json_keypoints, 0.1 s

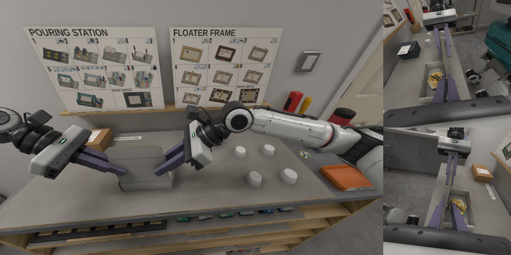R 414 27 973, 10 76 -65, 99 -14 0, 24. L 428 137 972, -9 -76 -64, -99 12 0, 6. Base. Head -12 35. Camera 156 -17 1290, 80 -16 -58, -20 -98 0
{"right": {"points": [401.0, -63.8, 1050.1, 391.6, 29.9, 972.5, 435.6, 23.9, 972.5]}, "left": {"points": [439.1, 227.6, 1049.2, 415.0, 138.1, 971.9, 440.7, 135.0, 971.9]}, "base": [0.0, 0.0, 0.000], "head": [-0.201, 0.619]}

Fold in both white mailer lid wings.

{"right": {"points": [401.6, -63.8, 1050.1, 384.8, 30.7, 972.4, 442.3, 23.2, 972.6]}, "left": {"points": [439.7, 227.2, 1049.4, 418.1, 137.5, 972.0, 437.9, 134.9, 972.0]}, "head": [-0.200, 0.619]}
